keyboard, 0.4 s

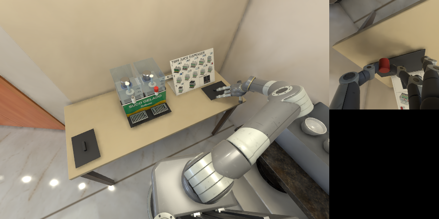R 538 844 739, -3 88 48, -100 -4 0, 23, tips 0 -24 175, 30 104 172, 0 22 178, -30 99 175. Base. Camera 921, 0 82 57, 100 0 0

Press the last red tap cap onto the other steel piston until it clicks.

> a81 r47 s23 q3 x15 index 0 -2 1
